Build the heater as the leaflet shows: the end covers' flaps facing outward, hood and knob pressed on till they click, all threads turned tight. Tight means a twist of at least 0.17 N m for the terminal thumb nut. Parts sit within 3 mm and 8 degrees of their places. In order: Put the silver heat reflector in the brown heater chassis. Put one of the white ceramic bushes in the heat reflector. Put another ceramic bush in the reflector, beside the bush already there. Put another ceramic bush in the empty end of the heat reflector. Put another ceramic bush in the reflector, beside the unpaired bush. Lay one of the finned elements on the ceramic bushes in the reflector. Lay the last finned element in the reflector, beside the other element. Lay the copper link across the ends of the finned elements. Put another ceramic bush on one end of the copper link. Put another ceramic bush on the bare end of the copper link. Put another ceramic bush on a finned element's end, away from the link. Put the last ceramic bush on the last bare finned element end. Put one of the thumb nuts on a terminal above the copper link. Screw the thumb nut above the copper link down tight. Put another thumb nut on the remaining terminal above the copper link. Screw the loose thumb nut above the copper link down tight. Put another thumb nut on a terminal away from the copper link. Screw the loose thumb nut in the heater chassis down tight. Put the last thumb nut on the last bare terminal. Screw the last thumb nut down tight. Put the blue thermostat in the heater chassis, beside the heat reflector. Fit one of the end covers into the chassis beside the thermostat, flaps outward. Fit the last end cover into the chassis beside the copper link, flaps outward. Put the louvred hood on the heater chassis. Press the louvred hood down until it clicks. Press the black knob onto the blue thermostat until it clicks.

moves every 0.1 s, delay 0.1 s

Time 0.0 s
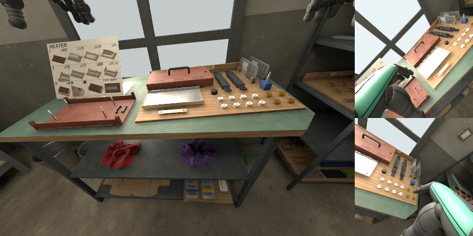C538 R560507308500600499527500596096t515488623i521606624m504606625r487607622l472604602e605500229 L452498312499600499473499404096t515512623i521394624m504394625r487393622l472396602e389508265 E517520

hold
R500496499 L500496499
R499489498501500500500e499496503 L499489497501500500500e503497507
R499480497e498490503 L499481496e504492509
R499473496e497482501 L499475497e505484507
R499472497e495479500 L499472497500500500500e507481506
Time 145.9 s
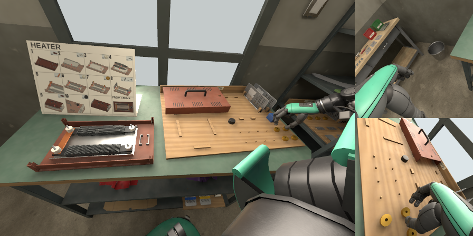C544 R634600346501600499419501559029t515525625i524569625m506569626r490540566l479539559e619549261 L370572226501600499592499460096t515512623i521394624m504394625r487393622l472396602e410529132 E465537

R500517500t500504500i500497500m500497500
R500513499t500506500i500495500m500495500
R500507500m500495500
R500503500t500506500i500495500m500494500
Rt500500499i500495500m500494500
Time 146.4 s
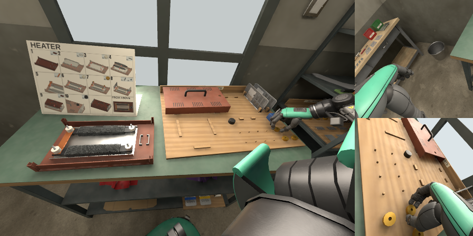C544 R634606347501600499419501559021t515529625i524565625m506565626r490540566l479539559e619550261 L370572226501600499592499460096t515512623i521394624m504394625r487393622l472396602e410529132 E465537

R500501500i500495500m500499500
Rt501507498i499498499m500498498
Rt502515497i499498499m500497498r500500498l500500498
Rt502517496i499497498m500495498r500500497
Rt501512497m500496498l501500497
Rt501512497i499494498m500494498r500500497
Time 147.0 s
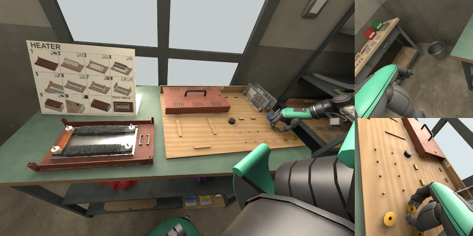C544 R634607347501600500419501559017t515531624i524564625m506563625r490540564l479539558e619551262 L370572226501600499592499460096t515512623i521394624m504394625r487393622l472396602e410529132 E465537

R499497500t501513496i499493498r500500497l501501498
R499491500l500500498
R500478500t501514496r500500497l500500498
R500460500m499494497l500500498e502492499
R500460500
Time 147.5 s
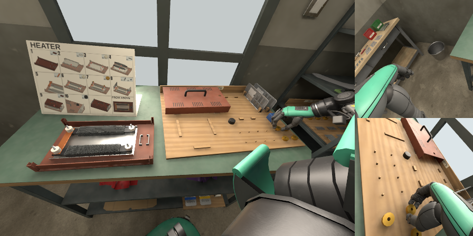C544 R634603346501600500419501559017t515531624i524564625m507562625r490540560l479540555e619549261 L370572226501600499592499460096t515512623i521394624m504394625r487393622l472396602e410529132 E465537

R499478500t501514496i499493498m499493497r500501498l500501498
R500494500500500500500r500501498l500501498
Rm500494498
Rr500501499l500501499
hold
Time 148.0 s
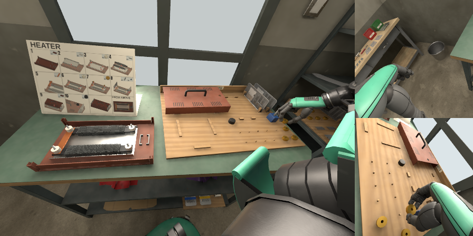C544 R634592347501600500419501559016t515531624i524564625m506562625r490541557l478541552e620547260 L370572226501600499592499460096t515512623i521394624m504394625r487393622l472396602e410529132 E465537

R495499501
R476494502500499500500r499501499
R454489503500498500500
R438491504500497500500e501503487
R431496504500496500500e500504492
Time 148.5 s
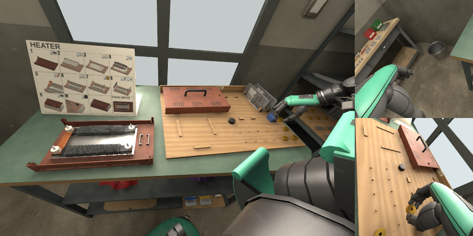C544 R624590347501600500418501558016t515531624i524564625m506562625r490542556l478542551e620546257 L370572226501600499592499460096t515512623i521394624m504394625r487393622l472396602e410529132 E465537

R428499505500495501500e500502498
R428500504500494501500e500499504
R428500502500492501500e500498510
R428500501500491501500e499497516
R428500500500490501500e499495522
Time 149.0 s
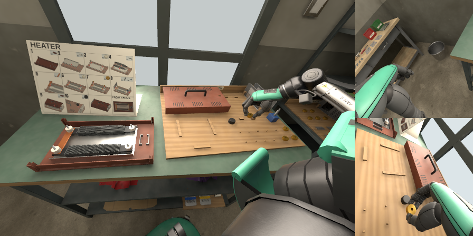C544 R587589349501600500413501549016t515531624i524564625m506562625r490542556l478542551e620547258 L370572226501600499592499460096t515512623i521394624m504394625r487393622l472396602e410529132 E465537

R428500499500489500500e495496527
R428499498501489500500
R428499496501488501500
R428500493500487501500
R428500492500487501500e483490543
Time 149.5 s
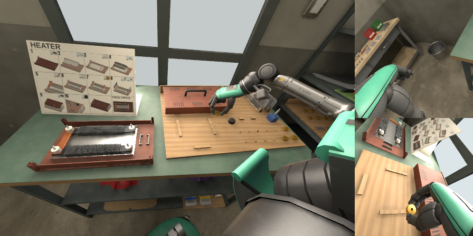C544 R550589348501600500405501531016t515531624i524564625m506562625r490542556l478542551e618543273 L370572226501600499592499460096t515512623i521394624m504394625r487393622l472396602e410529132 E465537

R428500490500487501500e480491544
R429499488501487501500
R430499486500487501500
R430500485500487501500
R430500483500487501500
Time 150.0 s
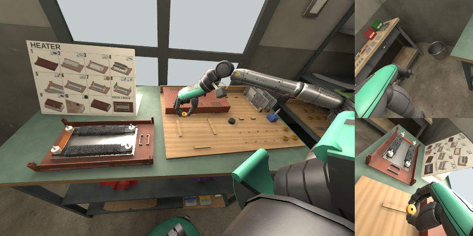C544 R513590342501600500400501508016t515531624i524564625m506562625r490542556l478542551e606537296 L370572226501600499592499460096t515512623i521394624m504394625r487393622l472396602e410529132 E465537

R430499480501487501500
R430499479501488501500e447486538
R431499478500489501500t500514496i499492498r500501499
R432499477500490500500
R432499474501490501500
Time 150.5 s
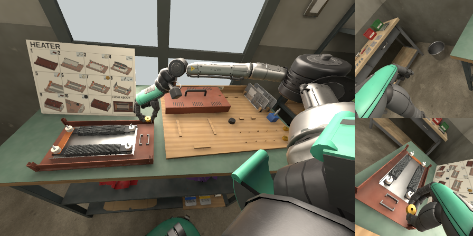C544 R477589331501600499401501485016t515531624i524564625m506562625r490542556l478542551e580530317 L370572226501600498592499460096t515512623i521394624m504394625r487393622l472396602e410529132 E465537

R432499473501490501500
R433499473500491501500
R433499472500493501500e434495503
R434500471501495501500
R434499470501495501500
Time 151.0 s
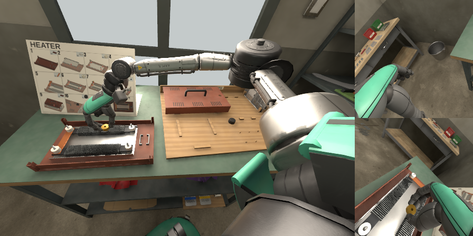C544 R442590317501600499405501469016t514531624i524563625m506562625r490543556l478542551e546528325 L370572226501600498592499460096t515512623i521394624m504394625r487393622l472396602e410529132 E465537

R435501470500496501500
R442504473500497502500
R453510478
R472507488
R490502497501500501500
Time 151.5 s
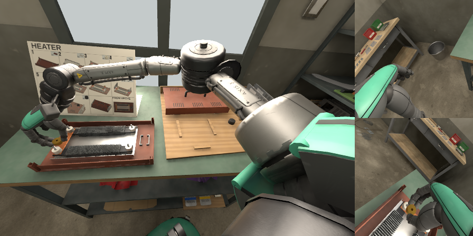C544 R411593302501600499407501463016t514531624i524563625m506562625r490543556l478542551e516531317 L370573226501600498592499460096t515512623i521394624m504394625r487393622l472396602e410529133 E465537

R499499502
hold
hold
hold
hold
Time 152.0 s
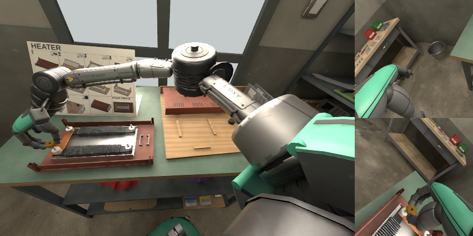C544 R409593301500600500407500463016t514531624i524563625m506562625r490543556l478542551e513531316 L370573226501600499592499460096t515512623i521394624m504394625r487393622l472396602e410529132 E465537

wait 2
R500500500
hold
R500502499
R500504499
R501505500
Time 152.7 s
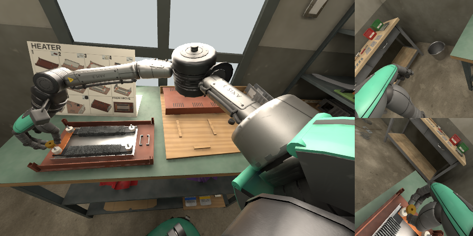C544 R408594301500600500407500463016t514531624i524563625m506562625r490543556l478542551e513532316 L370573226501600499592499460096t515512623i521394624m504394625r487393622l472396602e410529132 E465537

R501505500
R500506500t502513496
R500506500
R500505500
R500503500
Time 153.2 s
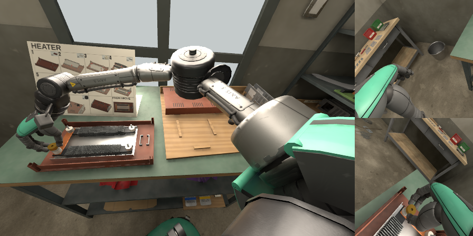C544 R409597301500600500407500463016t514531624i524563625m506562625r490543556l478542551e513533316 L370573226501600499592499460096t515512623i521394624m504394625r487393622l472396602e410529132 E465537

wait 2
R500500500t501510497i499494498m500495498
Rt500504499i500498499m500498499
Rt500499500i500501500m500501500
Rt500499500i500502500m500502500
Rt500498500i500502500m500502500
Rt500498500i500503500m500503500
Rt500495500i500505500m500506500r500499501l500499501
Rr500497503l500498504
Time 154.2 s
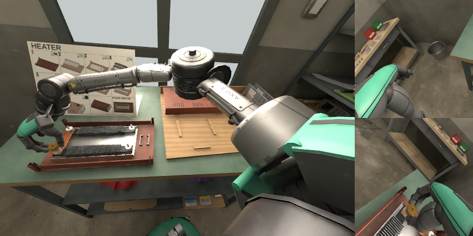C544 R408597301500600500407500463022t514528624i524566625m506565625r490543556l478542551e512533316 L370573226501600499592499460096t515512623i521394624m504394625r487393622l472396602e410529133 E465537

Rt501497500r500498506l500499503
R500499498l501499506
R496498490r500500503
R491498482r500500502l501499504
R486499482r500500502l500500502
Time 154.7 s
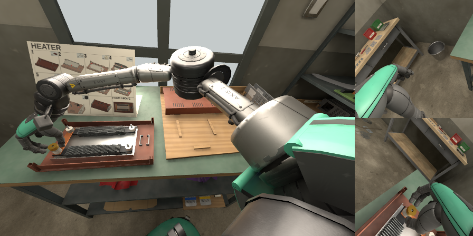C544 R408597300500600500407500463030t515524624i524570625m506570625r490540562l478540557e512533316 L370573226501600499592499460096t515512623i521394624m504394625r487393622l472396602e410529132 E465537

R482499488r500500502
R480499499r500500502
R481500509t498506499r500500502l501500501
R490500518t495506499r500500502
R501500522t493503499
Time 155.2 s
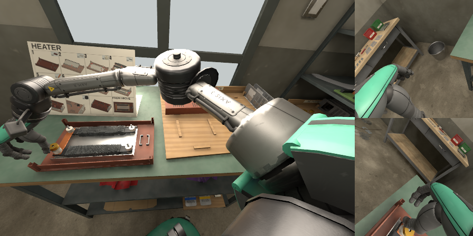C544 R399597296500600500407500463031t520524625i524570625m506570625r490540565l478539559e504535311 L370573226501600499592499460096t515512623i521394624m504394625r487393622l472396602e410529133 E465537

R512500518t496500500
R518500510t497497500
R519500500t499495501
R517500490t501494501
R509500483t503496501
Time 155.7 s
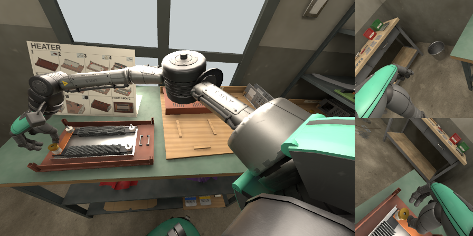C544 R404597302500600500407500463028t511527623i524570625m506570625r490540566l479539560e509535314 L370573226501600499592499460096t515512623i521394624m504394625r487393622l472396602e410529132 E465537

R500500480t505497501
R490499482t507500501
R483500488t507504500
R480500498t505507499
R481500508t501509499
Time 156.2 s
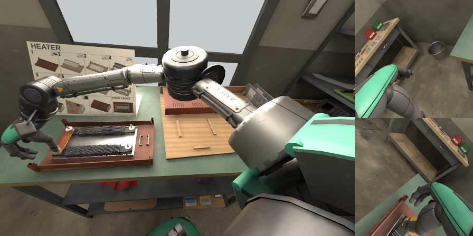C544 R403597295500600500407500463039t517516625i524570625m506570625r490540566l479539560e507533313 L370572226501600499592499460096t515512623i521394624m504394625r487393622l472396602e410529133 E465537

R489499517t497509499
R499500522t493506499
R511500519t493501500
R518501511t494497500
R520500501t496492501
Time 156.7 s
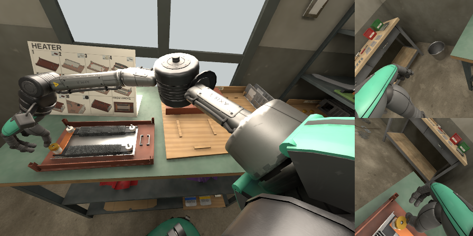C544 R400597302500600500407500463022t516533623i524570625m506570625r490540566l479539560e505536311 L370573226501600499592499460096t515512623i521394624m504394625r487393622l472396602e410529133 E465537

R518501491t499489502
R510501483t503489502
R501500479t506492502
R490499482t507497501
R483499489t505501501
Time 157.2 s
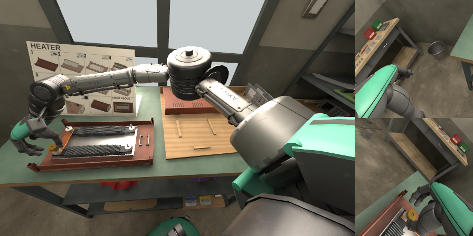C544 R406597297500600500407500463035t512519624i524570625m506570625r490540566l479539560e510533315 L370572226501600499592499460096t515512623i521394624m504394625r487393622l472396602e410529132 E465537

R480500498t504506500
R481500508t501509499
R489500517t497511499
R499500523t493510499
R510500521t491504499
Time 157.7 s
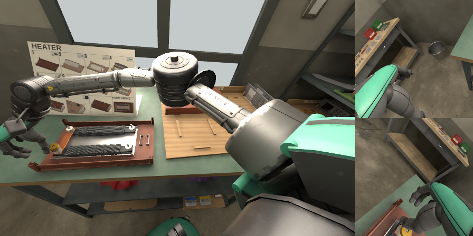C544 R399597297501600499407500463031t526523624i524570625m506570625r490540566l479539560e503536310 L370573226501600499592499460096t515512623i521394624m504394625r487393622l472396602e410529133 E465537

R518501513t490498500
R521501502t491492501
R519500492t494486503
R511501484t500484503
R502502479t505487503
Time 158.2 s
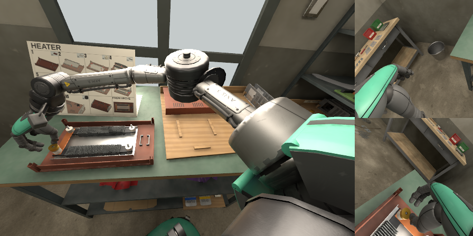C544 R405597301500600500407500463023t507532622i524570625m506570625r490540566l479539560e510534314 L370573226501600499592499460096t515512623i521394624m504394625r487393622l472396602e410529132 E465537

R492501481t509493502
R484500488t509500501
R480500498500500500500t508506500
R481500507t504511499
R488500517t498514499
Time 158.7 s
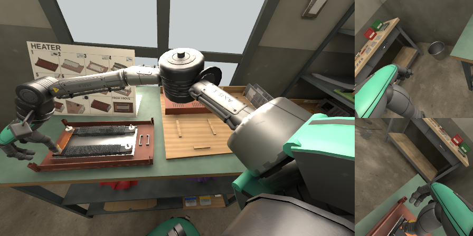C544 R402597295501600500407501463044t519511626i524570625m506570625r490540566l479539560e505534312 L370573226501600499592499460096t515512623i521394624m504394625r487393622l472396602e410529133 E465537

R498500522t494512499
R509500522t488509499
R518501515t489500500
R522501504t489493501
R521500495t493486503
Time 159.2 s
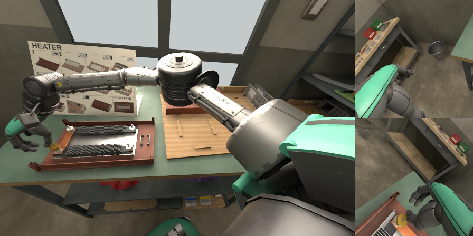C544 R402597302500600500407500463016t517538621i524570625m506570625r490540566l479539560e507536312 L370573226501600499592498460096t515512623i521394624m504394625r487393622l472396602e411529133 E465537

R514501492t499483503
Rt503484503
R501502497t506489502
Rt504498501
R500499499500499500500t504504500
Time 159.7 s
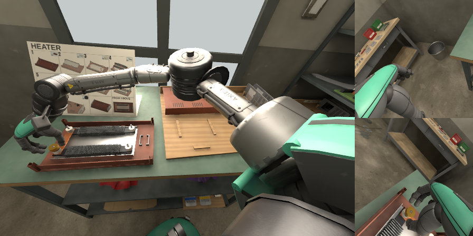C544 R407598301500600500407500463035t511520624i524570625m506570625r490540566l479539560e511534316 L370573226501600499592499460096t515512623i521394624m504394625r487393622l472396602e410529133 E465537

R500499492500492500500
R498500483500485500500
R494501481500482500500
R488500485500482500500t500503499
R484500493500484500500
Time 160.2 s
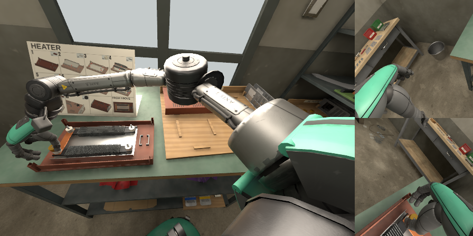C544 R406598295500600501415500447035t516520625i524570625m506570625r490540566l479539560e508537313 L370573226501600499592499460096t515512623i521394624m504394625r487393622l472396602e410529132 E465537

R482500501500488500500t498506499
R487500512t495505499
R495500520500498500500t494502500
R505500520t498499500
R513500515t499496501
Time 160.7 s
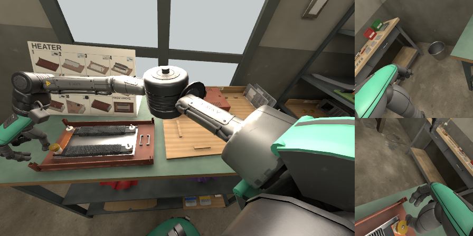C544 R400598297500600500425500433026t515529623i524570625m506570625r490540566l479539560e498541306 L370573226501600499592499460096t515512623i521394624m504394625r487393622l472396602e410529133 E465537

R518500506t500494501
R520500498t502492502
R515500488t504492502
R508500481t506496501
R497499481t505500500
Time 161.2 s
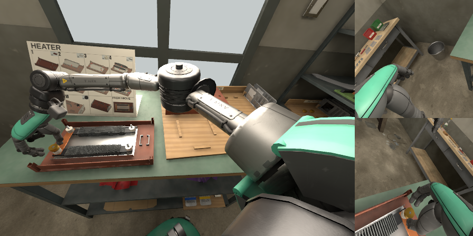C544 R407598299500600500426500433034t512521625i524570625m506570625r490540566l479539560e506540312 L370573226501600499592499460096t515512623i521394624m504394625r487393622l472396602e410529132 E465537

R488499485t503503500
R482500493t501504499
R480500502t498505499
R486500513t496505499
R494500521t492503500
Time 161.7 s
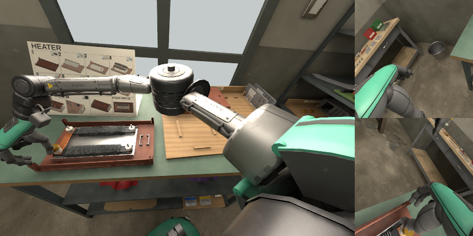C544 R402598293501600500426501433032t522522624i524570625m506570625r490540566l479539560e500540307 L370573226501600499592499460096t515512623i521394624m504394625r487393622l472396602e410529133 E465537

R505501521t494500500
R513501517t494496501
R519501509t496492501
R521501499t500489502
R517500488t504489502
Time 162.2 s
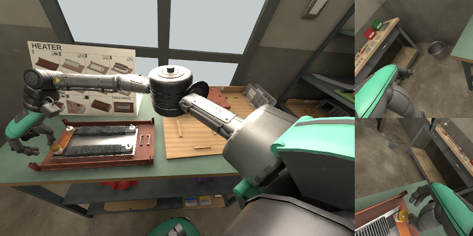C544 R403598300500600500425500433022t511533622i524570625m506570625r490540566l479539560e502541309 L370573226501600499592499460096t515512623i521394624m504394625r487393622l472396602e410529133 E465537

R509499481t507493501
R497499480t506498501
R488500484t504501500
R481500493t502504500
R480500503t500507499
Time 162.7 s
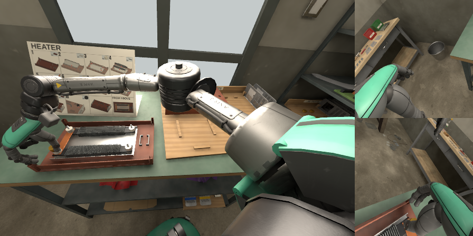C544 R406598294500600500426500433038t515517625i524570625m506570625r490540566l479539560e504540311 L370573226501600499592499460096t515512623i521394624m504394625r487393622l472396602e410529133 E465537

R485500514t497506499
R493500522t492505499
R504501523t491502500
R514501519t491497501
R521500510t495494501
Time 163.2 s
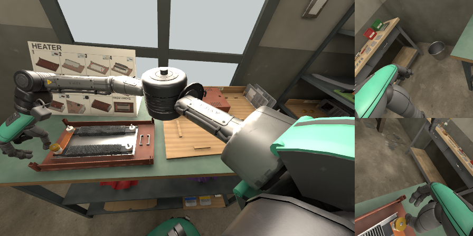C544 R400598298500600500425500433026t518529623i524570625m506570625r490540566l479539560e498541306 L370573226501600499592499460096t515512623i521394624m504394625r487393622l472396602e410529133 E465537

R522500501t498492501
R515500497t503492501
R505499497t504495501
Rt504499500
Rt503502500
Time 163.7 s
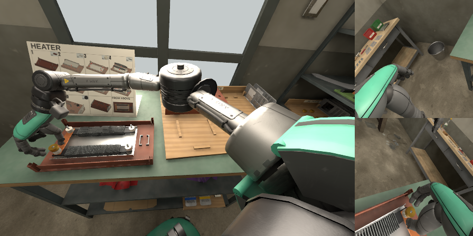C544 R407598300500600500425500433033t512522624i524570625m506570625r490540566l479539560e506541312 L370572226501600499592499460096t515512623i521394624m504394625r487393622l472396602e410529132 E465537

hold
R503499502
R504499503t500503500i499498500m500497500
Rt500508500i499492500m500492500
R501501501t500507500i500493500m500494500
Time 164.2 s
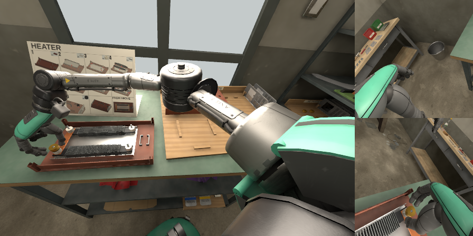C544 R408598301500600500426500433030t515524624i524570625m506569625r490540566l479539560e507541312 L370573226501600499592499460096t515512623i521394624m504394625r487393622l472396602e410529132 E465537

Rt501509498i500496499m500496499r500500499l500500499
R500501500t502520493i499492497m500492496r500500497l500500497
R500501500t504531487i498486495m499487494
Rt504531487i498485495m499487494r500500497
Rt504531487i497484494m499486494r500500497l501501497
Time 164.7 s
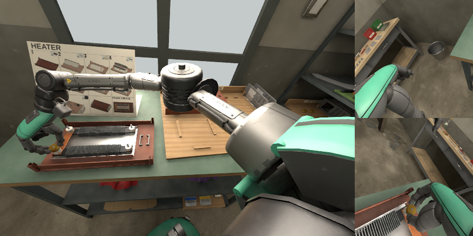C544 R408598301500600500426500433016t515532623i524564625m506562624r490540564l479539558e507541312 L370573226501600499592499460096t515512623i521394624m504394625r487393622l472396602e410529132 E465537

Ri497484494m500487494
R500500499500501500500r500500497
R500500499500507500500t505531486r500501497l500500498
R500500498500513500500
R500500499500515500500r500501497l500500498
